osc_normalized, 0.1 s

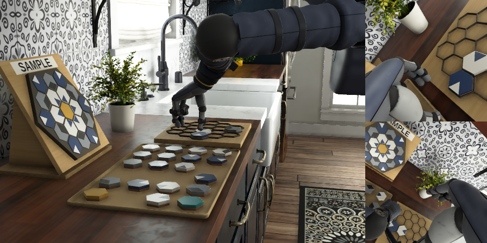R 440 34 1329, 0 0 -100, 100 0 0, 96, tips 15 -12 123, 21 106 124, 4 106 125, -13 107 122, -28 104 102. L 512 41 984, 0 0 -100, -93 36 0, 55, tips 15 -12 125, 24 -82 126, 6 -82 125, -10 -41 64, -22 -39 58. Camera 148 1341 1283, 28 -94 -21, -96 -28 0

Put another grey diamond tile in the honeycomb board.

[0.000, 0.000, 0.000, 0.000, 0.000, 0.000, -1.00, 0.000, 0.000, 0.000, 0.000, 0.000, 0.000, 0.000, 0.000, 0.000, 0.000, 0.000, 0.000, 0.000, 0.000, 0.000, 0.031, 0.144, 0.001, -0.001, -0.001, 0.071, -0.15, 0.000, 0.000, 0.000, 0.000, 0.000, 0.000, 0.000, 0.000, 0.000, 0.000, 0.000, 0.000, 0.005, 0.002, 0.007]
